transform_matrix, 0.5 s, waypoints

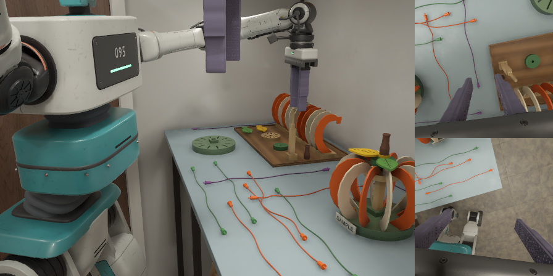R 397 -191 404, 0 0 -100, 0 -100 0, 128. L 516 401 205, 0 -1 -100, -37 93 -1, 46. Base. Camera 487 -731 459, -20 93 -30, 98 21 -2
right matrix: 1.000 0.000 0.000 0.397 0.000 -1.000 0.001 -0.191 0.000 -0.001 -1.000 0.404; gripper: 0.128
left matrix: -0.929 -0.370 0.001 0.516 -0.370 0.929 -0.009 0.401 0.002 -0.009 -1.000 0.205; gripper: 0.046
base: 0.000 0.000 0.000

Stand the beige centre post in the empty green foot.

right matrix: 1.000 0.000 0.000 0.396 0.000 -1.000 0.000 -0.191 0.000 0.000 -1.000 0.404
left matrix: -0.917 -0.398 0.001 0.505 -0.398 0.917 -0.004 0.457 0.001 -0.004 -1.000 0.193
